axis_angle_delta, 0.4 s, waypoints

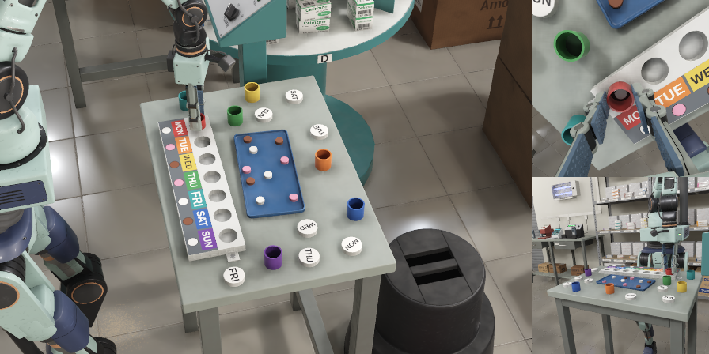R 416 161 47, 0 -1 -100, -35 -94 1, 34. Camera 226 -1313 1329, 16 69 -71, 97 -24 -1

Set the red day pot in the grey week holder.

position: -0.1 0.0 -0.2; rotation: 0.07 1.00 0.06 0.1; gripper: 4.9
